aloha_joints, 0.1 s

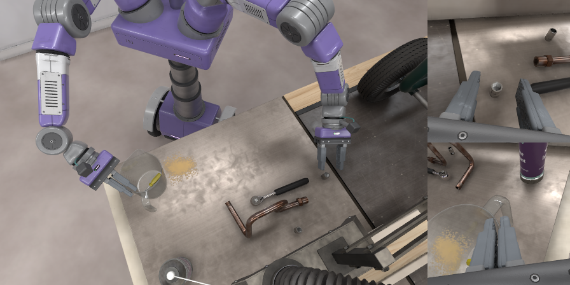R joints -15 80 -12 45 59 52 80, 644 143 143, 16 81 -57, 97 -23 -5, 7. L joints 49 53 -36 90 121 59 36, 346 681 64, 78 30 -55, 36 -93 0, 48. Torso joints 325. Camera 717 411 830, -38 -13 -91, -34 94 0
[0.860, 0.918, -0.633, 1.572, 2.109, 1.023, 0.630, 0.52, -0.258, 1.393, -0.215, 0.793, 1.028, 0.902, 1.395, 0.08, 0.325]

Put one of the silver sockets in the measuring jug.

[0.862, 0.975, -0.633, 1.516, 2.136, 1.018, 0.639, 0.52, -0.257, 1.390, -0.214, 0.796, 1.030, 0.903, 1.394, 0.00, 0.324]
